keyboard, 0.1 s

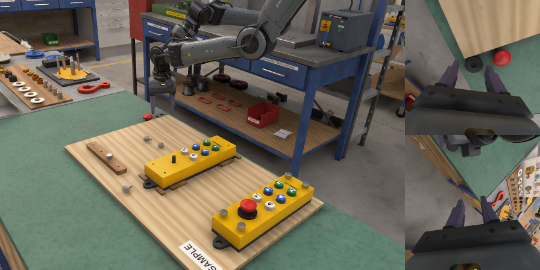R -110 381 1352, -53 84 -10, -80 -53 -26, 38. L -126 537 1208, 0 100 0, -98 0 -20, 60. Base. Camera 565, 2 47 88, 100 -5 0

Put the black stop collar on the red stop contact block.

L> a1 f7 s2
